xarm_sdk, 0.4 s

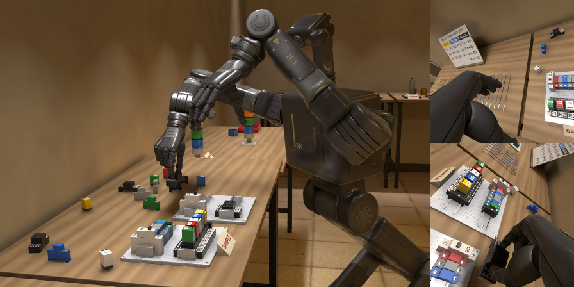R 475 -126 134, 0 -1 -100, 68 73 0, 16, tips 15 23 124, 15 65 125, 7 44 63, -10 42 56, -22 42 51. L 486 232 338, 0 0 -100, -100 0 0, 96, tips 15 12 123, 21 -106 124, 4 -106 125, -13 -107 122, -28 -104 102. Base. Camera 901 1178 502, -39 -90 -20, -92 40 -3
right.set_servo_cartesian([474.7, -125.7, 133.7, -179.9, 0.3, 136.8])
right.set_gripper_position(144)
right.move_thumb(15.0, 23.3, 124.2)
right.move_index(15.0, 64.9, 125.0)
right.move_middle(6.9, 44.1, 63.0)
right.move_ring(-10.3, 41.9, 56.2)
right.move_little(-21.8, 41.6, 51.0)
left.set_servo_cartesian([485.7, 232.0, 338.2, 180.0, -0.2, -90.0])
left.set_gripper_position(850)
left.move_thumb(15.1, 12.0, 123.1)
left.move_index(21.1, -105.7, 124.2)
left.move_middle(4.0, -106.2, 125.3)
left.move_ring(-12.5, -106.9, 121.5)
left.move_little(-28.1, -104.4, 102.2)
base.move(0.0, 0.0, 0.0)

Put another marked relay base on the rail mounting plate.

right.set_servo_cartesian([415.6, -112.5, 135.6, -179.9, 0.2, 167.8])
right.set_gripper_position(11)
right.move_thumb(16.0, 38.0, 120.8)
right.move_index(16.9, 51.6, 120.9)
right.move_middle(6.9, 44.1, 62.9)
right.move_ring(-10.5, 42.1, 56.0)
right.move_little(-21.3, 41.2, 51.5)
left.set_servo_cartesian([486.0, 232.0, 337.9, 180.0, -0.2, -90.0])
base.move(-0.1, 0.2, 0.0)
